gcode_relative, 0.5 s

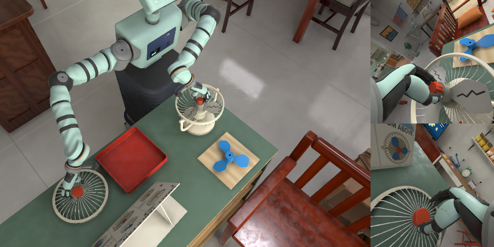R 415 -735 93, 0 0 -100, 23 -97 0, 58, tips 13 4 105, 18 75 106, 3 75 106. L 492 -93 180, 0 0 -100, -70 -71 0, 24, tips 13 -21 104, 18 -57 105, 4 -57 105. Base. Camera 1000 -688 1230, -38 37 -85, 69 72 1

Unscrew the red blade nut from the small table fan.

T2 G91 G1 X-0.2 Y0.0 Z-0.5 A0.1 B0.0 C-2.0 S28.2
T2 M100 (thumb) -0.8 13.9 2.8
T2 M100 (index) 1.0 -8.8 1.2
T2 M100 (middle) -0.1 -6.6 0.9
